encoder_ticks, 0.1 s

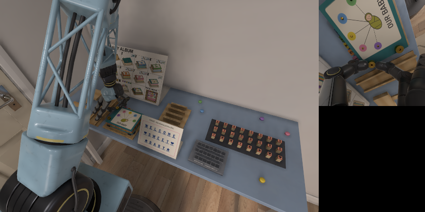R joints 6 40 33 122 -40 31 -85, 562 196 848, -3 1 -100, -77 63 3, 16, tips 0 -21 158, 30 125 157, 0 19 160, -30 122 159. Torso joints 506. Base. Camera 51 -281 1540, 63 26 -73, 34 -94 -4
2120,2502,2420,3432,1595,2396,1084,16,0,-21,158,30,125,157,0,19,160,-30,122,159,506,0,0,2048

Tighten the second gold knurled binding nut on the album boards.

2080,2484,2368,3437,1656,2368,1247,12,0,-19,157,30,123,159,0,14,158,-30,123,159,506,0,0,2048
